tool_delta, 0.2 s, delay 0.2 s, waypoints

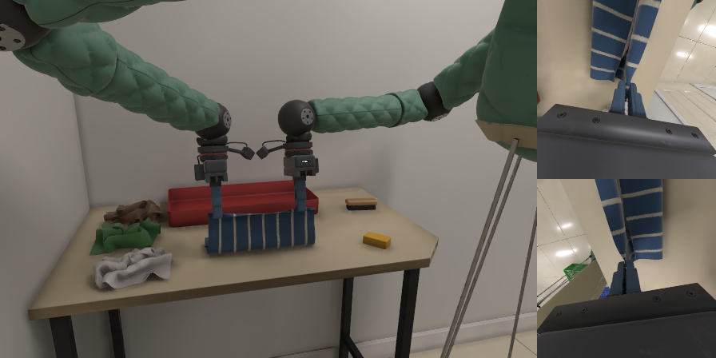R 76 312 845, 5 97 -22, -21 23 95, 3. L -118 313 805, 5 97 -22, 21 -23 -95, 7. Base. Camera 417, 0 28 96, 100 0 0

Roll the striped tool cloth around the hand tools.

R499508495505500500497 L501492495495500500499 B500500500
